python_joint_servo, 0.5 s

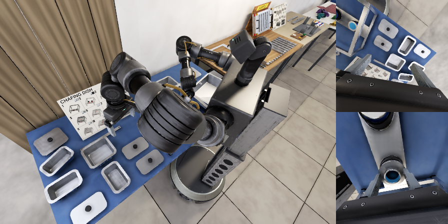R joints 97 -5 -116 130 -65 -11 -30, 302 -43 94, 0 0 -100, 95 -33 0, 60. L joints -11 140 23 115 -69 45 139, 401 422 432, 0 0 -100, 0 100 0, 110. Torso joints 744. Base. Camera 82 664 987, 27 -56 -78, -85 -51 7
right.servo_j([1.692, -0.093, -2.024, 2.271, -1.135, -0.196, -0.517])
right.gripper.move(0.060)
left.servo_j([-0.199, 2.437, 0.393, 2.005, -1.198, 0.779, 2.429])
left.gripper.move(0.110)
torso.move(0.744)
base.move(0.000, 0.000, 0.000)

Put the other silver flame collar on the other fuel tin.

right.servo_j([1.858, -0.016, -1.917, 2.330, -1.121, -0.042, -0.428])
right.gripper.move(0.070)
left.servo_j([-0.201, 2.437, 0.395, 2.006, -1.196, 0.778, 2.433])
